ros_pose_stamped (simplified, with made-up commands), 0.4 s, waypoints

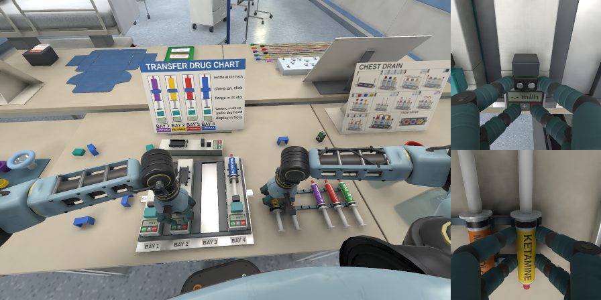R 314 -239 28, -1 0 -100, 17 99 0, 15, tips 18 -15 130, 19 16 131, -19 16 130, -19 -15 130. L 318 77 74, -13 1 -99, -17 -99 1, 22, tips 19 19 131, 19 -20 131, -19 -13 130, -19 13 130. Base. Camera 125 -18 611, 59 -14 -79, -24 -97 0
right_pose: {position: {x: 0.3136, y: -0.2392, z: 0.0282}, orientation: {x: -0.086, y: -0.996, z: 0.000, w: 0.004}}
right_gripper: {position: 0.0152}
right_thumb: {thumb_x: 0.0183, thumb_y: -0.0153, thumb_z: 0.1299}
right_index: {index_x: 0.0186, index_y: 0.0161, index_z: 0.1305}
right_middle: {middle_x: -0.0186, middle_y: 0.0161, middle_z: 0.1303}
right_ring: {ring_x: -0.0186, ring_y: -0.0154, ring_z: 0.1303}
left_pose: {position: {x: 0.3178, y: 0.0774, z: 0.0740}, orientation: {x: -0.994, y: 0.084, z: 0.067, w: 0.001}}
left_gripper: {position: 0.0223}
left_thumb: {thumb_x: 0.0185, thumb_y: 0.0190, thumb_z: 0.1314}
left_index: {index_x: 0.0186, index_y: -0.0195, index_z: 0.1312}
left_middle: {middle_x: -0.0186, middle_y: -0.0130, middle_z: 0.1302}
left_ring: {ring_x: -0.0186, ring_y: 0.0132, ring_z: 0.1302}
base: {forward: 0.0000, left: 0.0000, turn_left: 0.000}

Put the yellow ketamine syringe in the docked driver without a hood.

right_pose: {position: {x: 0.3136, y: -0.2392, z: 0.0482}, orientation: {x: -0.086, y: -0.996, z: 0.000, w: 0.003}}
right_gripper: {position: 0.0000}
right_thumb: {thumb_x: 0.0184, thumb_y: 0.0018, thumb_z: 0.1227}
right_index: {index_x: 0.0186, index_y: -0.0128, index_z: 0.1146}
right_middle: {middle_x: -0.0186, middle_y: -0.0114, middle_z: 0.1159}
right_ring: {ring_x: -0.0186, ring_y: 0.0127, ring_z: 0.1157}
left_pose: {position: {x: 0.3177, y: 0.0775, z: 0.0720}, orientation: {x: -0.994, y: 0.085, z: 0.068, w: 0.001}}
left_gripper: {position: 0.0224}
left_thumb: {thumb_x: 0.0185, thumb_y: 0.0201, thumb_z: 0.1320}
left_index: {index_x: 0.0186, index_y: -0.0206, index_z: 0.1319}
left_middle: {middle_x: -0.0186, middle_y: -0.0150, middle_z: 0.1306}
left_ring: {ring_x: -0.0186, ring_y: 0.0142, ring_z: 0.1302}
base: {forward: 0.0006, left: -0.0001, turn_left: 0.000}
